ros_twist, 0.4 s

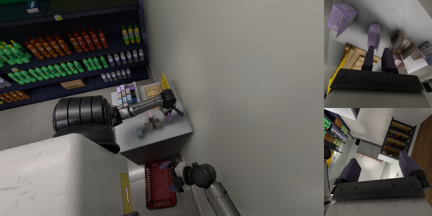R 210 72 241, -71 19 -68, 18 -88 -44, 94. L 320 442 135, 0 0 -100, -92 -40 0, 22. Base. Head 74 60. Camera 178 64 894, 13 48 -87, 96 -27 0

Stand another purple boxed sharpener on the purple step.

right_twist: {linear: {x: 0.000, y: 0.000, z: 0.000}, angular: {x: 0.00, y: 0.00, z: 0.00}}
right_gripper: {position: 0.094}
left_twist: {linear: {x: -0.002, y: -0.001, z: -0.060}, angular: {x: 0.01, y: 0.00, z: 0.03}}
left_gripper: {position: 0.019}
cmd_vel: {linear: {x: 0.000, y: 0.000}, angular: {z: 0.000}}
head: {pan: 0.00, tilt: 0.00}
